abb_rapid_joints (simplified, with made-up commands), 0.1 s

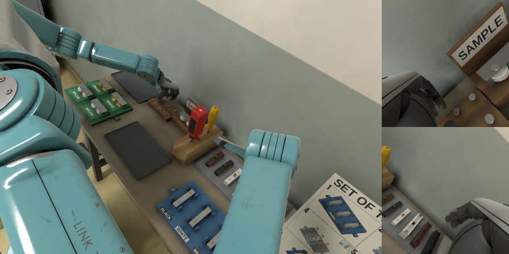R joints 118 100 -114 124 69 -58 29, 406 -441 263, 0 0 -100, 100 0 0, 96, tips 15 -12 123, 21 106 124, 4 106 125. L joints 51 14 -64 73 15 -66 58, 571 72 45, -2 1 -100, -100 0 2, 12, tips 18 -27 107, 17 -66 108, 6 -43 74. Torso joints 338. Base. Camera 42 -502 706, 56 44 -71, 73 -66 17
T_ROB_R: MoveAbsJ [118.3,100.5,-113.5,123.6,68.9,-57.5,28.7], v10, fine, tool0;
T_ROB_R: g_MoveTo 96.0;
T_ROB_R: Set_thumb [15.0,-12.0,123.1];
T_ROB_R: Set_index [21.2,105.6,124.3];
T_ROB_R: Set_middle [4.0,106.3,125.3];
T_ROB_L: MoveAbsJ [50.7,13.6,-63.8,73.3,15.0,-66.0,57.6], v10, fine, tool0;
T_ROB_L: g_MoveTo 12.5;
T_ROB_L: Set_thumb [17.7,-27.2,106.6];
T_ROB_L: Set_index [17.5,-66.1,108.3];
T_ROB_L: Set_middle [6.0,-43.2,74.1];
Set_torso [338.2];
Set_base [0.0,0.0,0.0];

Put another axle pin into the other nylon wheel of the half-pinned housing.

T_ROB_R: MoveAbsJ [118.3,100.5,-113.5,123.6,69.0,-57.5,28.7], v10, fine, tool0;
T_ROB_L: MoveAbsJ [51.6,11.2,-63.8,69.2,14.4,-64.2,57.4], v200, fine, tool0;
T_ROB_L: g_MoveTo 12.3;
T_ROB_L: Set_thumb [17.9,-27.0,106.9];
T_ROB_L: Set_index [17.5,-65.9,108.2];
T_ROB_L: Set_middle [6.0,-43.3,74.3];
